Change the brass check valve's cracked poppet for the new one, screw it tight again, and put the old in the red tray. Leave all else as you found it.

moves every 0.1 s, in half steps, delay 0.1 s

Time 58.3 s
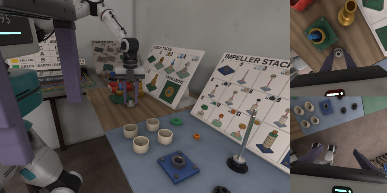C523 R469527295500600500503500400128e440482229 L483578420500600500600500505041e437467461

L500500500500500500467
hold
hold
hold
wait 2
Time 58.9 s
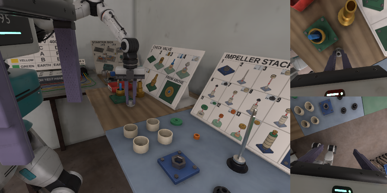C523 R469527295500600500503500400128e440482229 L483578420500600500600500505020e437467462

hold
hold
L498476500
L498450500
L497424503e468478515
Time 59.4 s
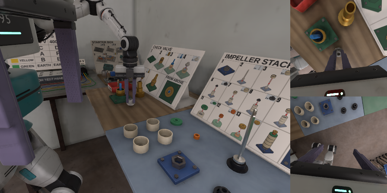C523 R469527295500600500503500400128e440482229 L483574420501600500600499505019e436466462

L491410512
L477412530
L462424549
L451452565
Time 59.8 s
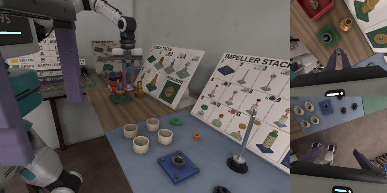C523 R469527295500600500503500400128e440482229 L479556425501600500600499505019e426461467

L446482570
L456506558
L469518540
L483524521
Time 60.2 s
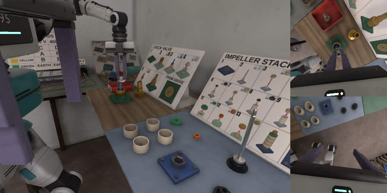C523 R469527295500600500503500400128e440482229 L469552438501600499600499505019e409466478

L494524507
L500522502
L500520500
L500512500
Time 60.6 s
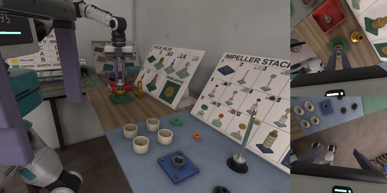C523 R469527295500600500503500400128e440482229 L468557439500600500600500505019e407469479

hold
hold
L500506500
L500512500
L500522500e506508501
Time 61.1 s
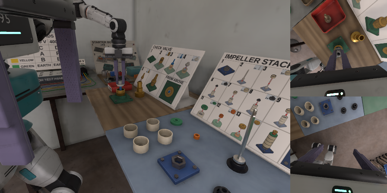C523 R469527295500600500503500400128e440482229 L468559439500600500600500505019e408469479

L500528500e510512500
L500524500
L500518500
hold
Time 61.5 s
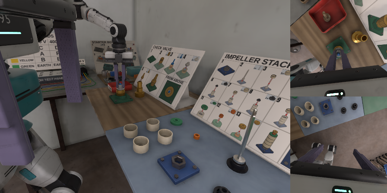C523 R469527295500600500503500400128e440482229 L468564439500600500600500505019e409471479

hold
hold
L500502500500500500517
hold
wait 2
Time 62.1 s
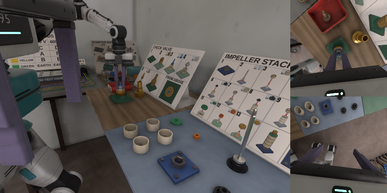C523 R469527295500600500503500400128e440482229 L468565439500600500600500505019e410471479

hold
L500500500
L500492500
L500482500
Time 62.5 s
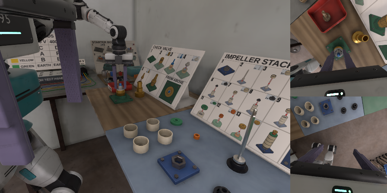C523 R469527295500600500503500400128e440482229 L468565439500600500600500505036e410471479

L500470500
L500458500
L515454507
L538462521
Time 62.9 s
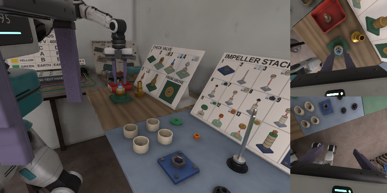C523 R469527295500600500503500400128e440482229 L468558440501600500600500505036e408470479

L562476532500500502536
L581490542
L583500543
L572508536
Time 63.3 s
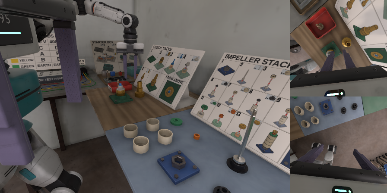C523 R469527295500600500503500400128e440482229 L483553447499600499600501505036e414466475

L551514528
L531518517
L515514507
L505506503
